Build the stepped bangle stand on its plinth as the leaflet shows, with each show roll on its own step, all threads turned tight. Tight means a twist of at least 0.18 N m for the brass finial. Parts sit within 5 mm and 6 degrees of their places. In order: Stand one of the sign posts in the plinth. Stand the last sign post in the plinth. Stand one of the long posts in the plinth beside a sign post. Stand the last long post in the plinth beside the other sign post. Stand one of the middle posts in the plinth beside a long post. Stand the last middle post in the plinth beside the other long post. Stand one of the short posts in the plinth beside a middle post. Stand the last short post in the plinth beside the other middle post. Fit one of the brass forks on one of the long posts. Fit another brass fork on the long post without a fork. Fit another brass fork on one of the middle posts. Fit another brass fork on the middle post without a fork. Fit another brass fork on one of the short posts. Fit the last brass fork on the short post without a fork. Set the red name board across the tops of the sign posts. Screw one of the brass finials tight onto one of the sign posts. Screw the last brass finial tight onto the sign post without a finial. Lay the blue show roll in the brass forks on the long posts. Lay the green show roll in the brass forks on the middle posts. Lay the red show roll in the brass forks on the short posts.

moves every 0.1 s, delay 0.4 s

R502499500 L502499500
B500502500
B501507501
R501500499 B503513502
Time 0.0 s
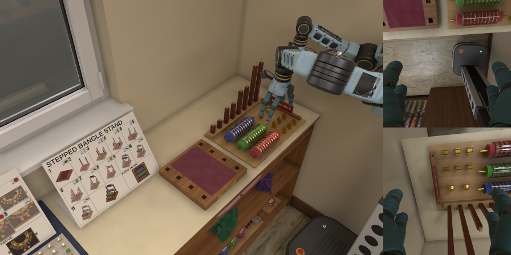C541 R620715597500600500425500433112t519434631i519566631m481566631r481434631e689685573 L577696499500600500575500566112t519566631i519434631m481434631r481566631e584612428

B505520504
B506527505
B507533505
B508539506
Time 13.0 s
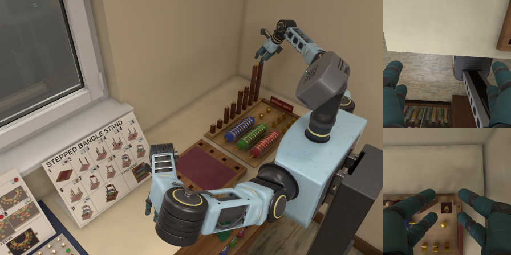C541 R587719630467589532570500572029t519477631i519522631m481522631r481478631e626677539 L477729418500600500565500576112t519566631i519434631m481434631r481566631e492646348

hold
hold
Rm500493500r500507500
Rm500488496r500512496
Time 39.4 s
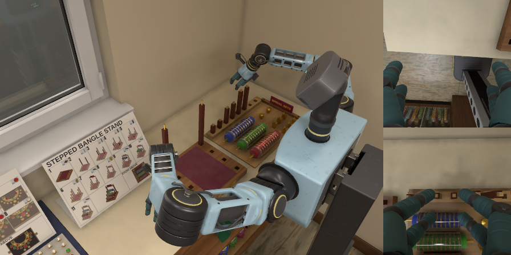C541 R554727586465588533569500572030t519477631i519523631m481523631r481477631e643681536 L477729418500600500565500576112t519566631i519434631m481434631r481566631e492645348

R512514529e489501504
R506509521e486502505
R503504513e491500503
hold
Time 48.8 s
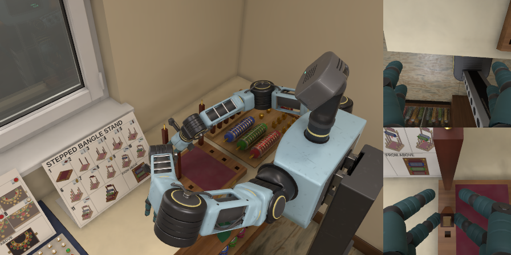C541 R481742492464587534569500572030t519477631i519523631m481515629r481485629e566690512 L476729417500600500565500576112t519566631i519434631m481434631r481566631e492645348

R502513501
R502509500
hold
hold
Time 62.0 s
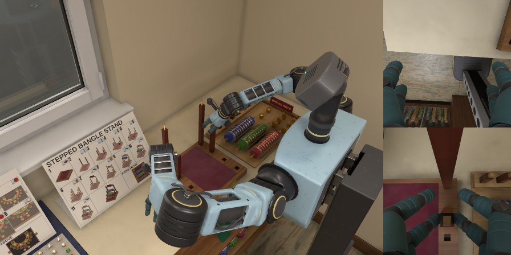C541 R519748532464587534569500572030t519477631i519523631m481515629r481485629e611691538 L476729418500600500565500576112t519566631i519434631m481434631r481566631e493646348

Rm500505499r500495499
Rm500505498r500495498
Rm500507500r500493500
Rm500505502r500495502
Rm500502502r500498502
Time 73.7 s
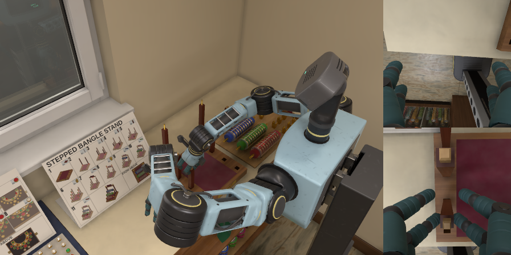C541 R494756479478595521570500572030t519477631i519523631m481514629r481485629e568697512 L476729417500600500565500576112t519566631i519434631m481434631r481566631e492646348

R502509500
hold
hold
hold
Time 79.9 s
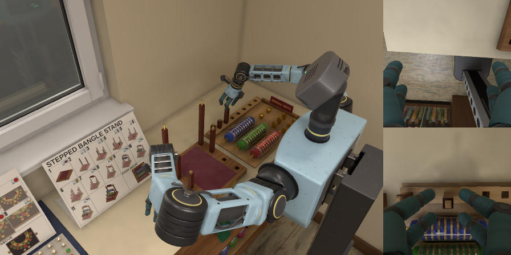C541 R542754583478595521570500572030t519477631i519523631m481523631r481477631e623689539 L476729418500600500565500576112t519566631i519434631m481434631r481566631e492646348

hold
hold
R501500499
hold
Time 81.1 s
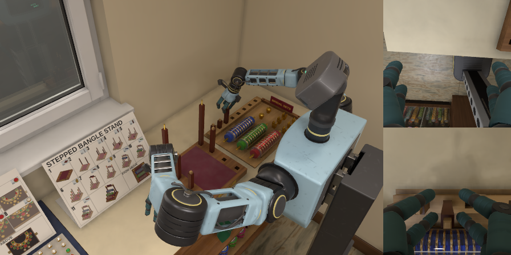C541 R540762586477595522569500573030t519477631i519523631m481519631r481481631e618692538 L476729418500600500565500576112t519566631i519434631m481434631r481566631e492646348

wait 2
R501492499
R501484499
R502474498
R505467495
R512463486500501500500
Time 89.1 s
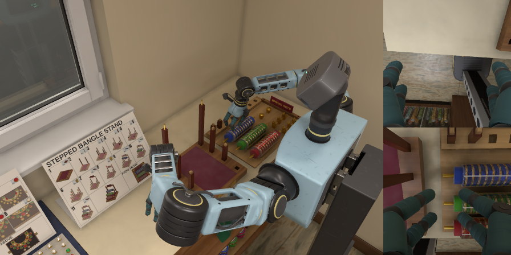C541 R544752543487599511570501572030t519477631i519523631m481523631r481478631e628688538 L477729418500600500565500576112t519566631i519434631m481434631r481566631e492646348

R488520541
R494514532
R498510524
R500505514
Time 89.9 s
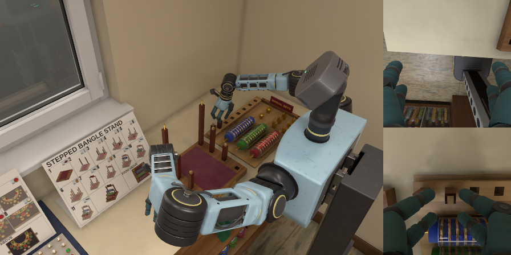C541 R533768573488599511570501572030t519477631i519523631m481523631r481478631e609694537 L476729418500600500565500576112t519566631i519434631m481434631r481566631e492645348

R494516507501499500500
R492521508
R493519507
R495512504
R498505502501500500500
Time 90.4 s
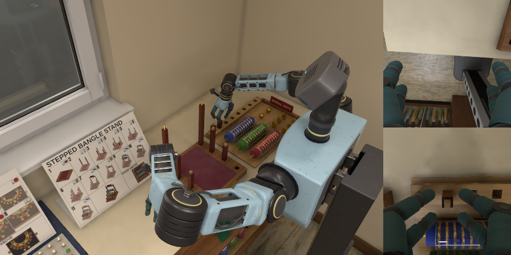C541 R533768574487599512570500572030t519477631i519523631m481523631r481478631e608695536 L476729418500600500565500576112t519566631i519434631m481434631r481566631e492645348

hold
hold
hold
hold
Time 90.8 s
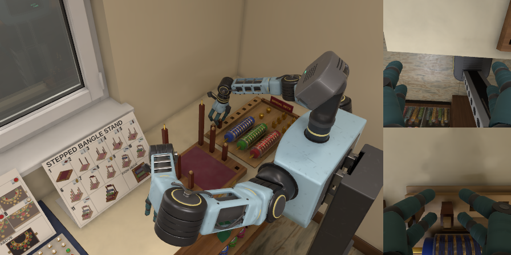C541 R530775577488599512569500572030t519477631i519523631m481523631r481478631e602698534 L476729418500600500565500576112t519566631i519434631m481434631r481566631e492645348

Rm500493501r500506501
Rm500488496r500512496
Rm500488496r500512496
Rm500488496r500512496
Rm500488495r500512495
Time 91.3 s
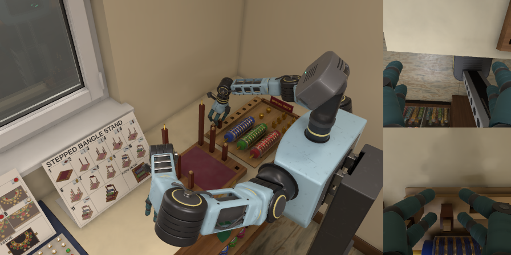C541 R530775577488598513569499572030t519477631i519523631m481523631r481478631e601698534 L476729418500600500565500576112t519566631i519434631m481434631r481566631e492645348

hold
hold
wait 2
R501492499
R501484499
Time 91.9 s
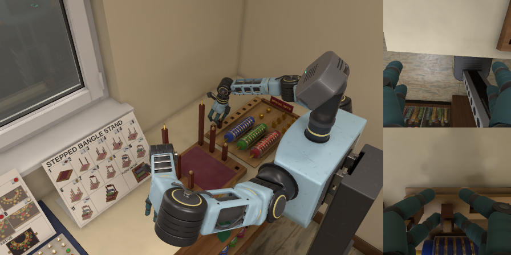C541 R530775577488598513569499572030t519477631i519523631m481514629r481485629e601698534 L476729418500600500565500576112t519566631i519434631m481434631r481566631e492645348

R502474498
R505467494
R513463485
R521463475
R530470461499500500500
R535478450
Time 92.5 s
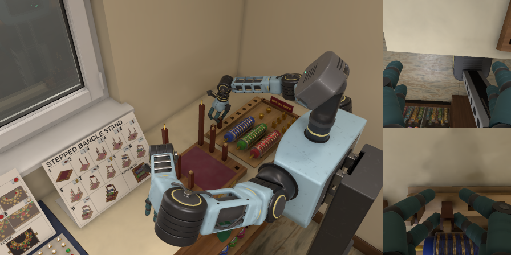C541 R530771577488598513569499572030t519477631i519523631m481514629r481485629e603696535 L476729418500600500565500576112t519566631i519434631m481434631r481566631e492645348

R536488441
R536495437
R535499435
R535500435
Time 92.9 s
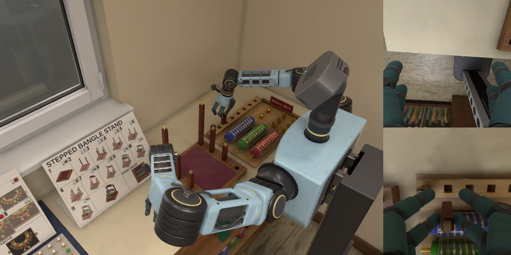C541 R536759570487598513569499572030t519477631i519523631m481514629r481485629e614691538 L476729418500600500565500576112t519566631i519434631m481434631r481566631e492646348

R535500435
R533501434
R521502432
R506504431e483507502
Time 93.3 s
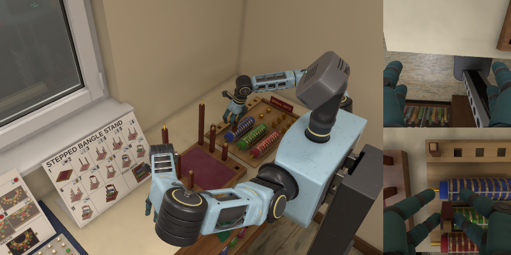C541 R547756550487598514569499572030t519477631i519523631m481514629r481485629e630689538 L476729418500600500565500576112t519566631i519434631m481434631r481566631e492645348

R485506435
R469508440
R458508444
R454508445
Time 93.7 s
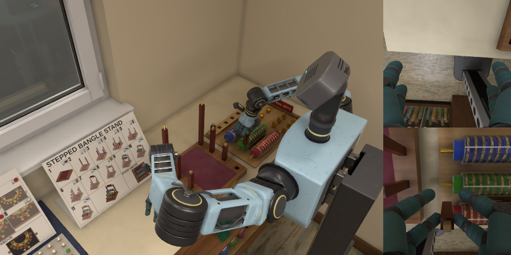C541 R557756528487598513569500572030t519477631i519523631m481514629r481485629e638689536 L477729418500600500565500576112t519566631i519434631m481434631r481566631e492645348

R453508446
R453508446
R452508446
R452508447
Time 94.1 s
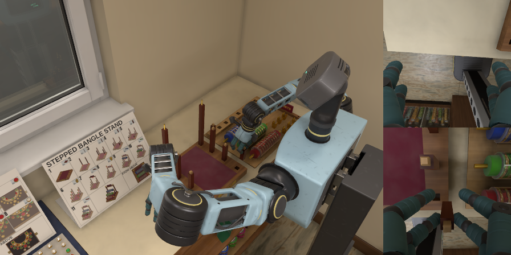C541 R548759508488598513569499572030t519477631i519523631m481514629r481485629e621694538 L476729418500600500565500576112t519566631i519434631m481434631r481566631e492645348

R453507449
R456507452
R461506458
R468507464
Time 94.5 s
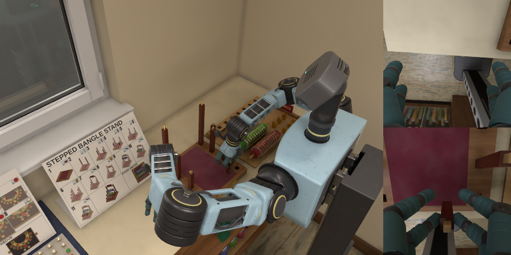C541 R532762490488599513569499572030t519477631i519523631m481514629r481485629e597701531 L476729417500600500565500576112t519566631i519434631m481434631r481566631e492645348

R476506473
R483505481
R490503490
hold
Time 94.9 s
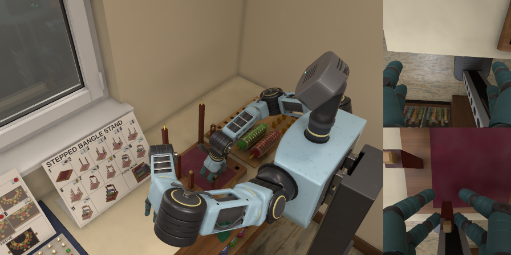C541 R516765474489599513569499572030t519477631i519523631m481514629r481485629e579705519 L476729417500600500565500576112t519566631i519434631m481434631r481566631e492645348

R500500499
hold
hold
hold
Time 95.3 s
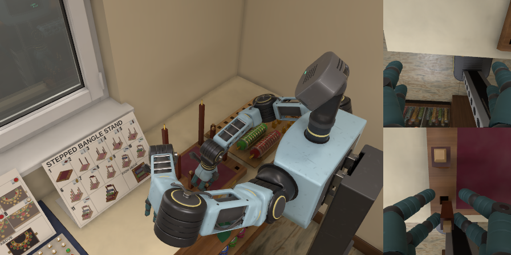C541 R509767466488599512569499572030t519477631i519523631m481514629r481485629e572706511 L476729417500600500565500576112t519566631i519434631m481434631r481566631e492645348

R500501501
R499503502
R498504502
R498504502
R499503501
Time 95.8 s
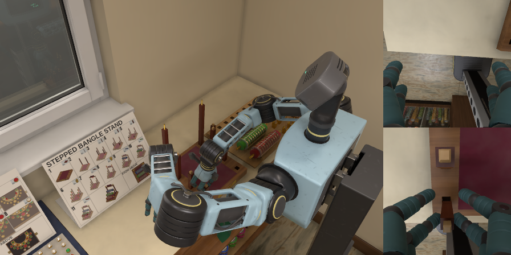C541 R508767466488598512569500572030t519477631i519523631m481514629r481485629e571706511 L476729417500600500565500576112t519566631i519434631m481434631r481566631e492645348

R500503501
R501505500
R501507500
R502509500
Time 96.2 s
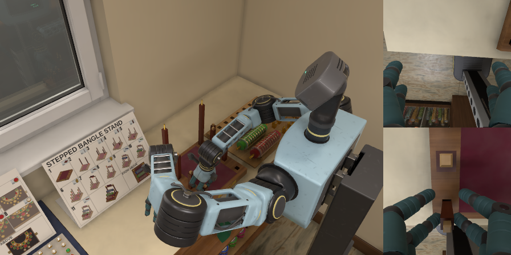C541 R507768466488598512569500572030t519477631i519523631m481514629r481485629e571706510 L476729417500600500565500576112t519566631i519434631m481434631r481566631e492645348

R502511500
R502513500
R501513500
R501509500
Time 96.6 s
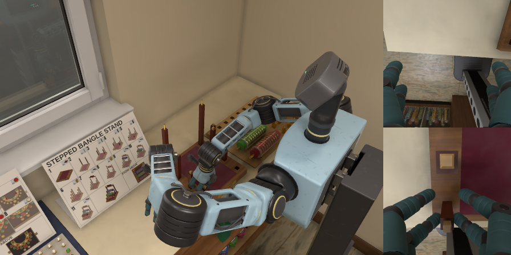C541 R507770466488598512569500572030t519477631i519523631m481514629r481485629e571707510 L476729417500600500565500576112t519566631i519434631m481434631r481566631e492645348

hold
hold
R502500500
hold
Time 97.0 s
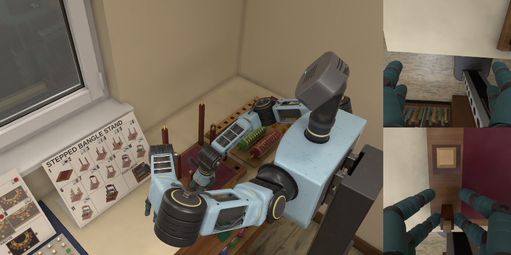C541 R507775466488598512569500572030t519477631i519523631m481514629r481485629e572708509 L476729417500600500565500576112t519566631i519434631m481434631r481566631e492645348

hold
Rm500506499r500494499
Rm500505498r500495498
Rm500505498r500495498
Rm500508500r500492500
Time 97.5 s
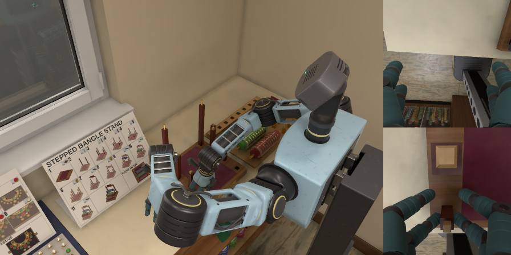C541 R507775466488598512569500572030t519477631i519523631m481514629r481485629e572709509 L476729417500600500565500576112t519566631i519434631m481434631r481566631e492645348

Rm500505502r500495502
Rm500501502r500499502
Rm500499502r500502502
Rm500499502r500501502
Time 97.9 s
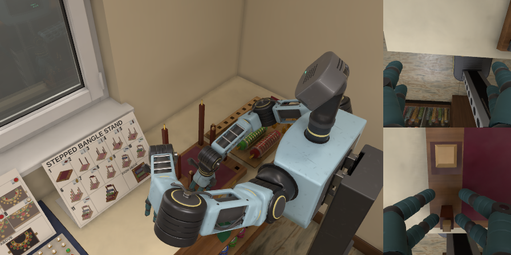C541 R507775466488598512569500572030t519477631i519523631m481519627r481480627e572709509 L476729417500600500565500576112t519566631i519434631m481434631r481566631e492645348

Rm500500502
hold
hold
R503489499
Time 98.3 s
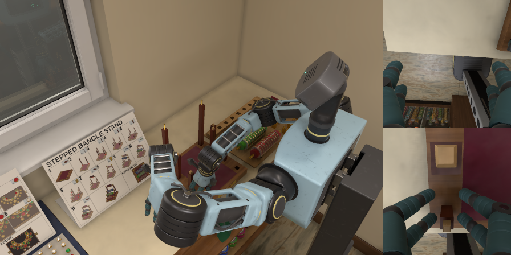C541 R507775466488598512569500572030t519477631i519523631m481522630r481478630e572709509 L476729417500600500565500576112t519566631i519434631m481434631r481566631e492645348

R505477497
R508461495
R512454497500501500500
R523460510
R535474527
R544488541
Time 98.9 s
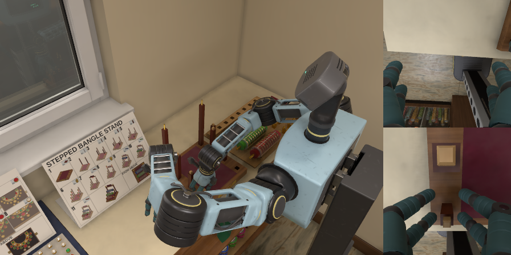C541 R507772466487598512569500572030t519477631i519523631m481522631r481477631e572708509 L476729417500600500565500576112t519566631i519434631m481434631r481566631e492645348

R549495547
R550499549
R550500549
R550500549
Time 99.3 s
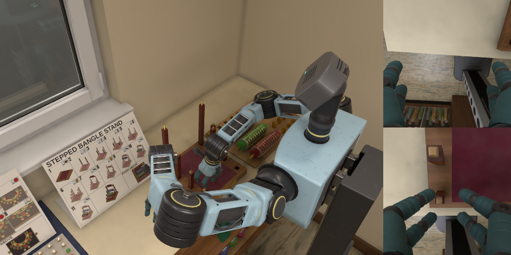C541 R514759468487598512570501572030t519477631i519523631m481522631r481477631e575703516 L476729417500600500565500576112t519566631i519434631m481434631r481566631e492645348

R550500549
R550500549
R550501550
R550501550
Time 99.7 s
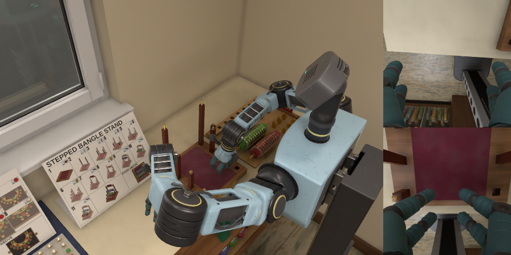C541 R530758484486598512570501572030t519477631i519523631m481522631r481477631e593701530 L476729418500600500565500576112t519566631i519434631m481434631r481566631e492646348

R547501551
R535501555
R518503559
R496505559
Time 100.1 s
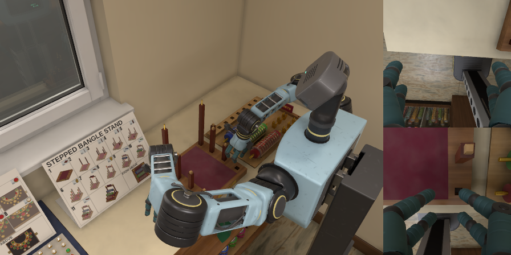C541 R546758500487598512570501572030t519477631i519523631m481522631r481477631e616696537 L476729417500600500565500576112t519566631i519434631m481434631r481566631e492646348

R477506557
R463507554
R457507552e463504505
R456507550
